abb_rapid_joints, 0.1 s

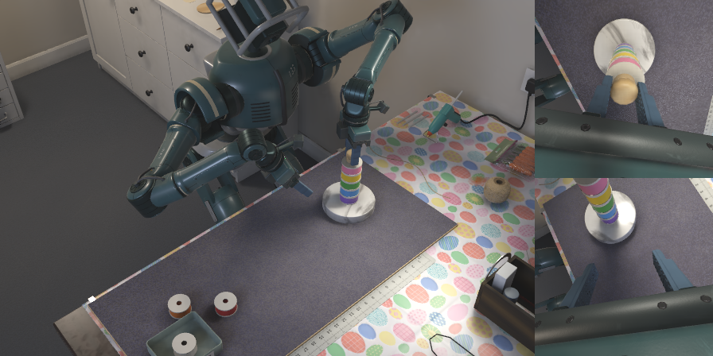R joints 73 60 -48 121 -74 82 -13, 400 -155 198, 17 57 -80, 96 -28 0, 76. L joints 131 14 -114 93 -49 78 131, 416 18 198, -1 -1 -100, 90 -43 0, 32. Torso joints 245. Base. Camera 1290 -956 1306, -58 45 -67, 64 77 -3
T_ROB_R: MoveAbsJ [72.6,60.2,-47.5,121.0,-74.5,82.1,-13.2], vmax, fine, tool0;
T_ROB_R: g_MoveTo 75.7;
T_ROB_L: MoveAbsJ [131.1,14.0,-114.5,93.4,-49.3,77.7,131.0], vmax, fine, tool0;
T_ROB_L: g_MoveTo 32.2;
Set_torso [245.1];
Set_base [0.0,0.0,0.0];

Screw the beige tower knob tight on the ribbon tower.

T_ROB_R: MoveAbsJ [72.6,60.1,-47.6,120.9,-74.5,82.1,-13.2], vmax, fine, tool0;
T_ROB_L: MoveAbsJ [128.0,15.2,-110.7,93.5,-53.0,80.2,107.1], vmax, fine, tool0;
T_ROB_L: g_MoveTo 21.2;
Set_base [-0.2,0.1,0.0];
